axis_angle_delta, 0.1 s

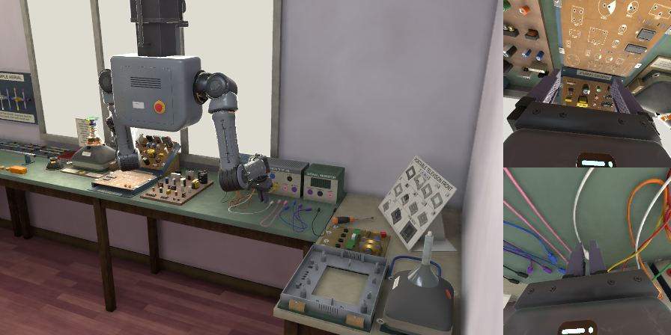R 355 -309 46, 30 -5 -95, 18 98 0, 13. L 337 439 184, 39 -1 -92, 2 100 0, 94. Base. Camera -1500 -1006 887, 87 36 -33, 38 -92 0

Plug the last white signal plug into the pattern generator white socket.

right position: -0.3 0.0 3.6; rotation: 0.14 0.99 0.03 0.1; gripper: 2.1
left position: 0.0 0.0 0.0
base: 0.0 0.0 0.0
